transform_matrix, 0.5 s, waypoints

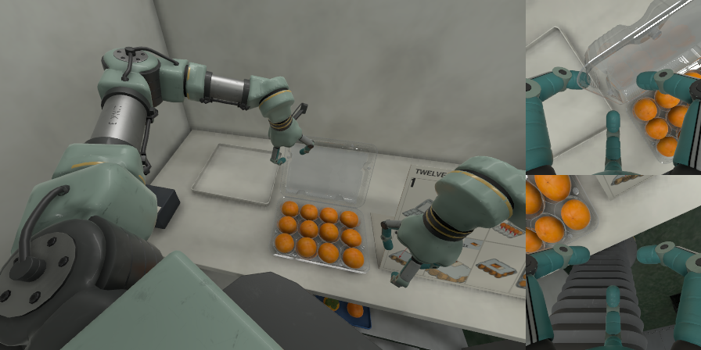R 420 -58 160, 1 0 -100, -50 -87 0, 57, tips 0 -37 138, 32 18 138, -32 18 138. L 566 320 170, 39 -3 -92, 37 -91 19, 56, tips 0 36 137, 31 -18 137, -31 -18 137. Base. Head 39 46. Camera 90 52 624, 54 43 -72, 62 -78 0
right matrix: 0.866 -0.499 0.006 0.420 -0.499 -0.866 -0.003 -0.058 0.007 0.000 -1.000 0.160; gripper: 0.057; thumb: 0.000 -0.037 0.138; index: 0.032 0.018 0.138; middle: -0.032 0.018 0.138
left matrix: 0.843 0.368 0.392 0.566 0.413 -0.910 -0.033 0.320 0.344 0.189 -0.920 0.170; gripper: 0.056; thumb: 0.000 0.036 0.137; index: 0.031 -0.018 0.137; middle: -0.031 -0.018 0.137
base: 0.000 0.000 0.000
head: 0.674 0.799

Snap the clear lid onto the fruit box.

right matrix: 0.866 -0.499 0.007 0.420 -0.499 -0.866 -0.003 -0.058 0.008 -0.001 -1.000 0.160; index: 0.031 0.018 0.138; middle: -0.031 0.017 0.138
left matrix: 0.935 0.153 0.321 0.463 0.184 -0.981 -0.068 0.276 0.305 0.123 -0.945 0.203; gripper: 0.057; thumb: 0.000 0.036 0.138; index: 0.031 -0.018 0.138
head: 0.673 0.798
